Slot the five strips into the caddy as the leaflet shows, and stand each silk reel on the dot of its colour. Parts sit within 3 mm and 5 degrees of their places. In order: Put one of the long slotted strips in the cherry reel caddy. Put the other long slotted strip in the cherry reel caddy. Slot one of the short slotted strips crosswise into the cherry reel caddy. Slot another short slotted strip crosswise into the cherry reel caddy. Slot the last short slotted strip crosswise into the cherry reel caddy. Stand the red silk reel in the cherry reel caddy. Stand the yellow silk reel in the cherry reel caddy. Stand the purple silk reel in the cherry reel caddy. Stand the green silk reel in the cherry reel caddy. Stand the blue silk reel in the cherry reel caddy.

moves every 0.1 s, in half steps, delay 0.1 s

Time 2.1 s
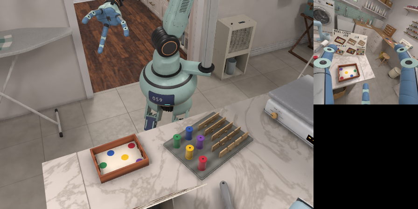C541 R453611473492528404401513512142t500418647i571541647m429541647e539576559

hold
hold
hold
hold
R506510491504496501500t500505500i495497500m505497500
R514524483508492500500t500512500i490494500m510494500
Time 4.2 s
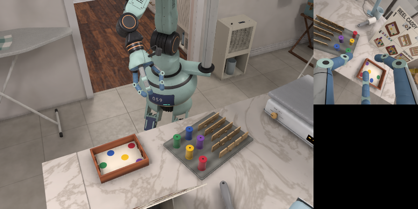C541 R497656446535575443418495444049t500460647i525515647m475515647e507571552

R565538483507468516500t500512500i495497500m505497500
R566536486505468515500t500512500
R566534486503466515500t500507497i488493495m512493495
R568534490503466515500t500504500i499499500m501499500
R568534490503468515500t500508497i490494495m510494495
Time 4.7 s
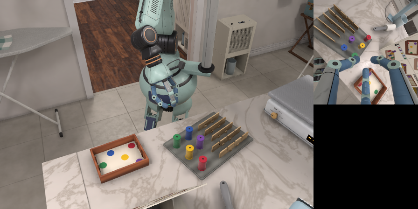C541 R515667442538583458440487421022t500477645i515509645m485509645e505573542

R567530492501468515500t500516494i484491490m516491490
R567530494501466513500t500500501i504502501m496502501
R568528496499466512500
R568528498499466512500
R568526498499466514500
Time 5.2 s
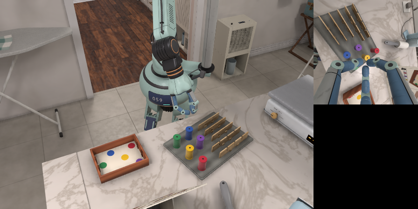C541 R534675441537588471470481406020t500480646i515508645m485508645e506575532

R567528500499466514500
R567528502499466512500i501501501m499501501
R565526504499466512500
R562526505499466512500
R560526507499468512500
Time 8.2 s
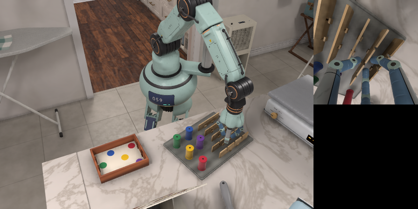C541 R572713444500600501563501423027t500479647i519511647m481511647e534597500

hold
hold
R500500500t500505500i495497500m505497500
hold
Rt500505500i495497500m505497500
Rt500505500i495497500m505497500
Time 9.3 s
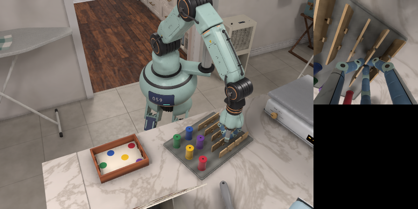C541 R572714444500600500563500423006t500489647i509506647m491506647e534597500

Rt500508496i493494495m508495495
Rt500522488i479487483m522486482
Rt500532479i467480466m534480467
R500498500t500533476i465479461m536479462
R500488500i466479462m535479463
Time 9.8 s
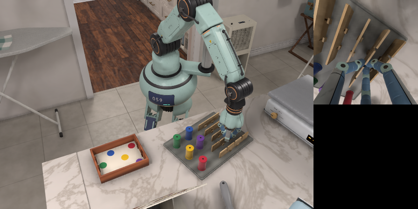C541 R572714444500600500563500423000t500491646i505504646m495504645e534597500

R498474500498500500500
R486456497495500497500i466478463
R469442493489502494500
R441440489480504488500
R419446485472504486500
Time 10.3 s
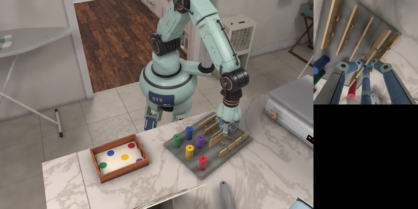C541 R565702442505599491562490422000t500492645i504505645m495505645e526588508

R408458482468506487500
R406468480468508489500
R408476480467508493500
R408482480464508494500
R406484480464508496500
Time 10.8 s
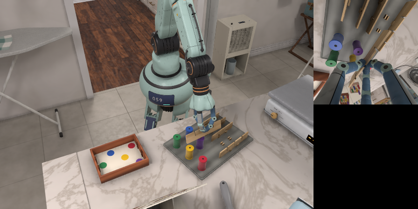C541 R540693435513591460555460427000t500492645i504505645m495505645e512578522

R404486479467508501500
R402490479476510505500
R397492476486510509500
R394492471497510512500
R394496471510510512500
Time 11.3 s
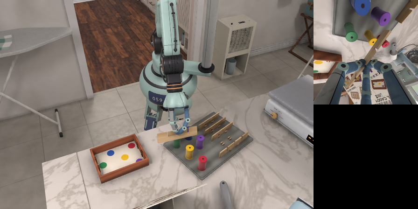C541 R516690430506582443551449431000t500492645i504505645m495505645e507577527

R394498471522510511500
R398500472532510511500
R402504471537510508500
R404508471538510506500
R406514472536508502500
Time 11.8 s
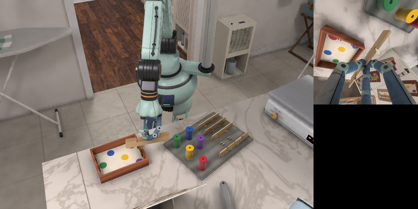C541 R488690423495594465548472417000t500492645i504505645m495505645e502581517

R408520472537508500500
R414530473535508497500
R427536476529506496500
R452536486519504498500
R479532493510502500500
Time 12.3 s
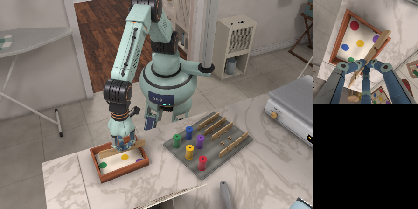C541 R464698417496600497542499409000t500492645i504505645m495505645e490600494

R494522499
R500512500
R500506500
R500504500
hold
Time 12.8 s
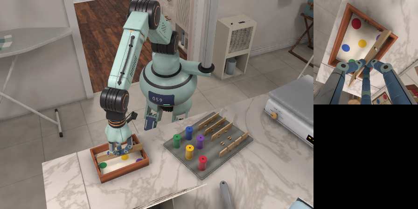C541 R464702416496600499542501409000t500492645i504505645m495505645e489602492

hold
hold
R500502502498498500500
R498506502498496500500
R496506501498496498500
R496508501498496498500
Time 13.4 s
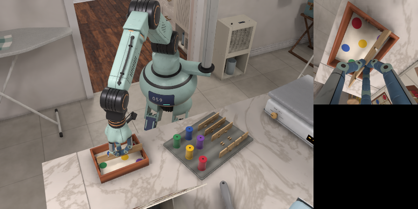C541 R463703417496600498544500410000t500492645i504505645m495505645e489602492

R498508502
R500510502
R500510500
R500508500
R502506500
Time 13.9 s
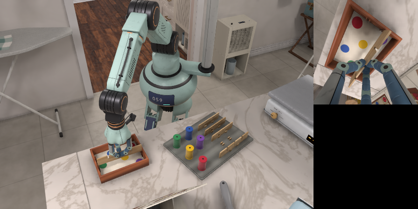C541 R463705417497600497545499411000t500492645i504505645m495505645e488602492

R503504503
R502504500500500498500
R500504500501500496500t500530477
R500506500501500496500
R500506500501500496500
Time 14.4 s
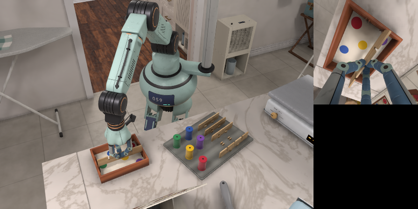C541 R463707417499600498545498411000t500492645i504505645m495505645e487603491

R498510500503500497500
R498514500
R498518500
R500522500
R500524500
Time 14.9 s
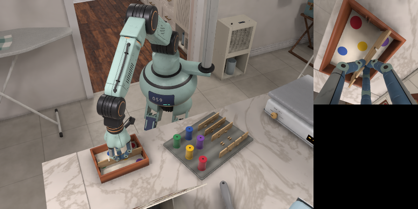C541 R463710417501600499545499411000t500492645i504505645m495505645e486605490

R500522500
R500516500
R500512500
hold
hold
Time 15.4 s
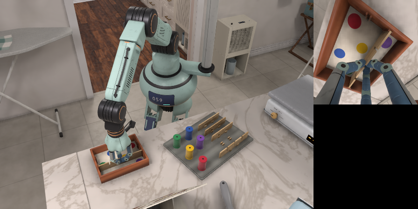C541 R463714417501600499545499411000t500492645i504505645m495505645e486607488

Rt500516490i480487484m520487484
Rt500499500i499500500m501500500
Rt500498500i502501500m498501500
Rt500496500i503502500m497502500
Rt500490500i510505500m491504500
R500500500t500487500i512505500m490504500
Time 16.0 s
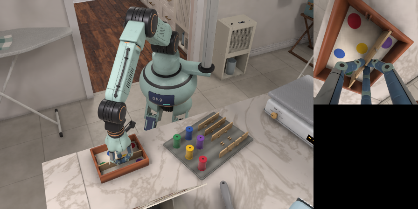C541 R463715417501600499545499411006t500488646i507507646m492507646e486608488

Rt500492501m491504501
Rt500498501i506501501m495502501
hold
hold
R500498500m499500500
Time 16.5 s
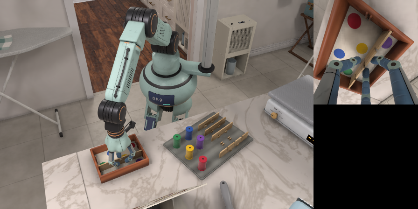C541 R463715417501600499545499411026t500479647i519511647m482511647e486608488

hold
R500492500
R500484500
R506472501498500500500
R516456503494500501500
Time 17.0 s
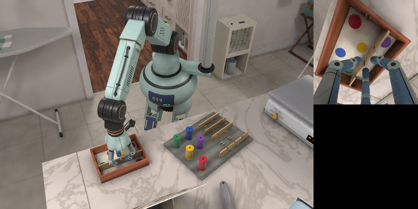C541 R463711417501600498545498411027t500479647i519511647m482511647e486606490

R539452508485498505500
R571460513476496507500
R594468520470494506500
R602476522467494503500
R602480522465494501500
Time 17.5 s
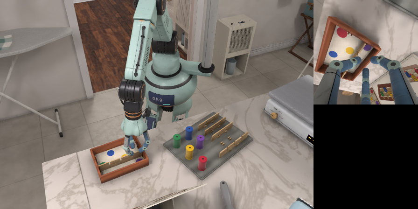C541 R480702420497598478548482414027t500479647i519511647m481511647e495592501

R600484519467494499500
R600486519468494495500
R602488520467492491500
R602490520473492490500
R603490518484490488500
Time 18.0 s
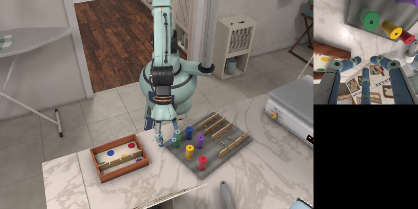C541 R508697424502586449552456427027t500479647i519511647m481511647e505582516

R605492516496490489500
R607492515506490489500
R607494515518492492500
R610494513528492496500
R608494513535492501500
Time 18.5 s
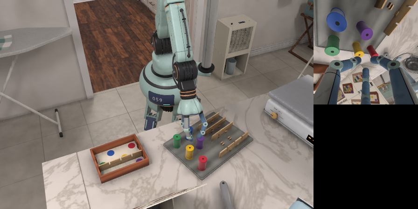C541 R539695429514589456554456428027t500479647i519511647m481511647e512580518

R606496512536492506500
R604498512535492508500
R604500512537492510500
R598504511534494513500
R592508511530494515500
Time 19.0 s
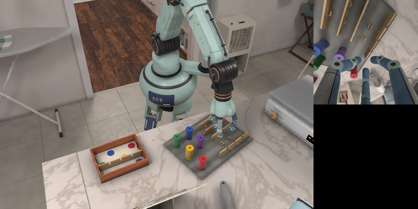C541 R565694433508598484561483423027t500479647i519511647m481511647e523586510

R574512510522496511500
R544514505515498507500
R522514503509498504500
R508512502
R500508500
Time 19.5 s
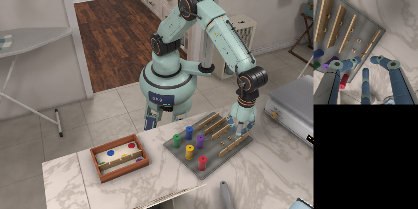C541 R579698436500600500564500423027t500479647i519511647m481511647e535596501

R498506500
hold
hold
hold
R500510500
R502524500
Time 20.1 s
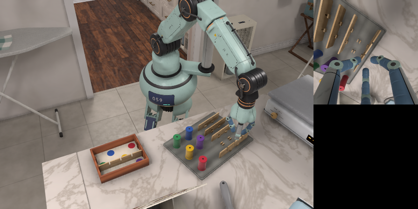C541 R578699436500600500564500423027t500479647i519511647m481511647e536597500

R502540498500502500500
R502550498
R500552500
R500542502
R500530502
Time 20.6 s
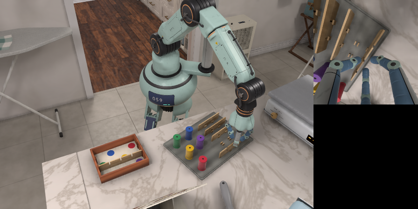C541 R579711436500600501563500423027t500479647i519511647m481511647e538602496

R500518502
hold
hold
hold
Rt500505500i495497500m504498500
hold
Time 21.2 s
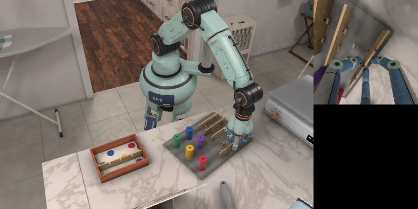C541 R579714436500600500563500423027t500479647i519511647m482511647e538602495

Rt500505500i495497500m504498500
Rt500505500i494497500m504497500
Rt500505500i495497500m504497500
Rt500505500i494497499m504497500
Rt500505500i494497499m505498500
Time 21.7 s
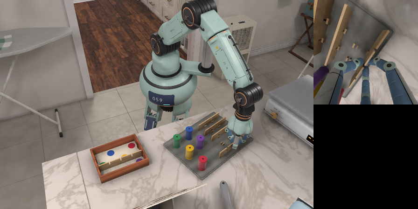C541 R579714436500600500563500423012t500487647i512507647m487507647e538602495

Rt500501500i499499500m505498500
Rt500500499m505497499
Ri501499499m505496499
Rt500502499i498498499m503497499
Rt500515493i483490489m515491490
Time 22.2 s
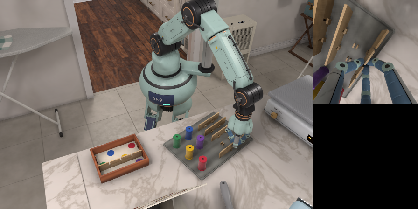C541 R579714436500600500563500423005t500487647i509506647m493505647e538602495

Rt500527484i470482475m527483475
Rt500534475i464478462m535479461
R500494500
R500482500t500527481i469481471m530481471
R490464500496500499500t500523485i474483477m525484477
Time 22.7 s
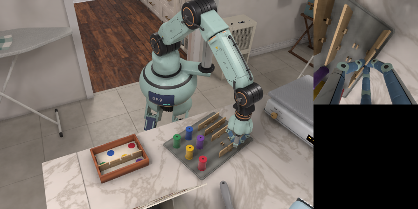C541 R579713436500600500563500423000t500491646i505504645m496504645e538602496

R476444499491502494500
R451438500484504490500
R421444497476504487500
R402456498470506485500
R395464496468506487500
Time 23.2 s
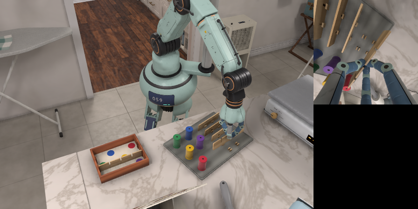C541 R565699435508599485561483422000t500491646i505505645m495504645e523587509

R396472496467506491500t500524484i472482475m527483475
R395478496465508492500t500527481i469481470m530481470
R396482496464508496500t500530478i466479465m533480465
R395486496465508499500t500531477i465478463m534479463
R393488495472508504500
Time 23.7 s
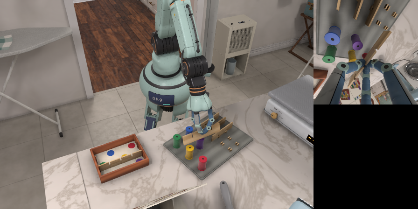C541 R537692433514587453553454429000t500491646i505505645m495504645e510578524

R391490493482510508500
R391492491494510511500
R388494490505510513500
R384496489517510514500
R386500488528510512500
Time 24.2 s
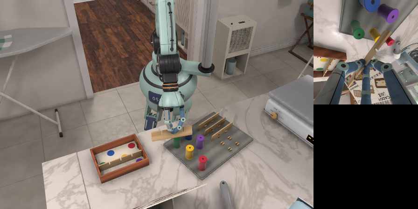C541 R511690431504583444551451430000t500491646i505505645m495504645e506576528

R388502488535510509500
R388504486537510508500
R388510486538510504500
R390516487538508502500
R398524488537508500500
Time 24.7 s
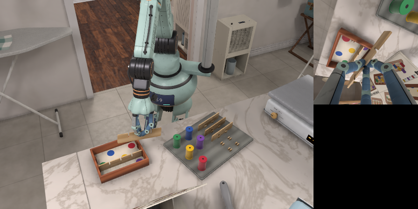C541 R480691429494596472547478415000t500491646i505505645m495504645e499582517

R406534488533508497500
R430538491524504495500
R460534496515502497500
R484526499508502500500
R496518499
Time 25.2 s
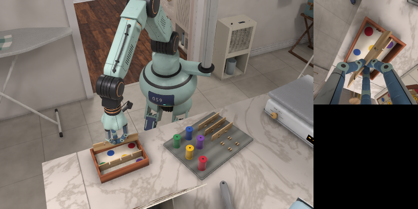C541 R458699427497600497543499410000t500491646i505505645m495504645e488595500

R500510500
R500506500
hold
hold
R502500500
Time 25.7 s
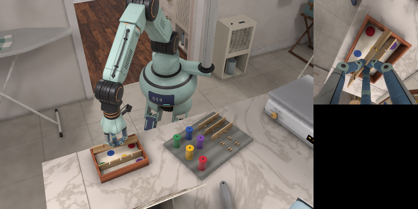C541 R458702427496600499542500409000t500491646i505505645m495504645e487596498

hold
R500500500
R500502500498498500500
R500504500498494500500
R500504500500492498500
